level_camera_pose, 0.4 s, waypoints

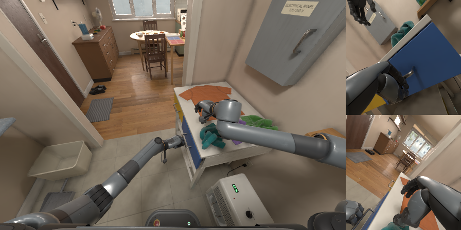R 148 443 423, -5 98 19, -20 -20 96, 56, tips 16 10 124, 27 83 125, 6 83 125, -16 84 121. L 65 734 419, 49 82 28, -71 57 -42, 0, tips 16 -38 123, 24 -50 124, 6 -46 122, -13 -51 121. Base. Head 0 46. Camera 1416, 0 72 70, 100 0 0
R537611356495598519480480596056t500500500i500500500m500500500r500500500 L516683355549582528429557458000t500500500i500500500m500500500r500500500 B500500500 E500500

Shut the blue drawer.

Ri500501500 L519684355549583528428556459000t501496499m500496502r500499500
